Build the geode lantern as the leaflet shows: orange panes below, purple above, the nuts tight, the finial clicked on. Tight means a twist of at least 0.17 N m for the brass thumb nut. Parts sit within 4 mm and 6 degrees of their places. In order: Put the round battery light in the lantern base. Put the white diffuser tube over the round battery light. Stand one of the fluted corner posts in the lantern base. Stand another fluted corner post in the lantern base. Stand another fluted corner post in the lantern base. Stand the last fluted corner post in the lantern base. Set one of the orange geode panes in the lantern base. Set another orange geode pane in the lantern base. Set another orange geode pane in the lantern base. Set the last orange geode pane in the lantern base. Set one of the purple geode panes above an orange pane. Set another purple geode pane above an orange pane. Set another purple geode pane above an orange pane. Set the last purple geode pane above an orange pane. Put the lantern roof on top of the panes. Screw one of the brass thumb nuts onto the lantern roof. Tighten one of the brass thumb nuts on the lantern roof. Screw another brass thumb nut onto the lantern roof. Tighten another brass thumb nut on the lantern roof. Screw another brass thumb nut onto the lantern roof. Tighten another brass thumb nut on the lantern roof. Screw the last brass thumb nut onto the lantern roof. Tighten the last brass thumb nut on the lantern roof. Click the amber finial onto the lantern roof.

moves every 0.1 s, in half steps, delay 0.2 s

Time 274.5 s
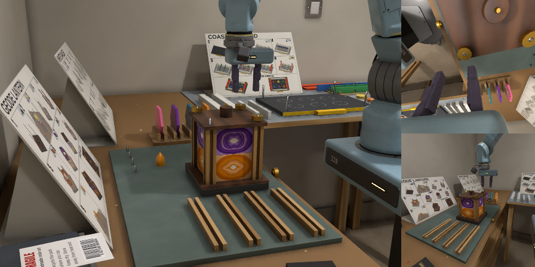C516 R520548501499600499403499476038e587450499

B500541500
B500550499
B500557499
B500560500
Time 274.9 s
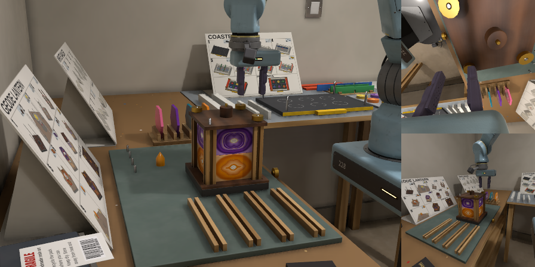C516 R524548487499600499403499476038e591450483

B500560500
B499559499
B499555499
B500547500
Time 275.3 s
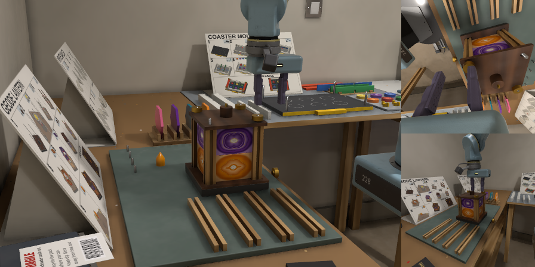C516 R531548462499600500403499476038e598450457

B500538500
B500527500
B500515500
R498500502
